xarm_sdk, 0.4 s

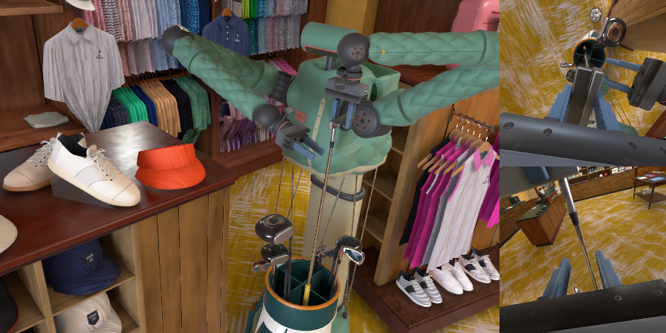R 506 331 1435, -10 95 -28, 100 10 0, 40. L 477 386 1548, 2 0 -100, 12 -99 0, 36. Camera 1480 1075 1996, -61 -65 -46, -74 67 5
right.set_servo_cartesian([505.5, 330.9, 1434.7, 180.0, -73.6, 95.7])
right.set_gripper_position(311)
left.set_servo_cartesian([477.0, 386.5, 1548.5, -179.9, -1.4, 7.0])
left.set_gripper_position(275)

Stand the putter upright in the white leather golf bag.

right.set_servo_cartesian([515.4, 241.5, 1460.8, 180.0, -73.6, 95.8])
left.set_servo_cartesian([474.2, 374.2, 1456.8, -178.9, -0.4, 9.3])
left.set_gripper_position(197)
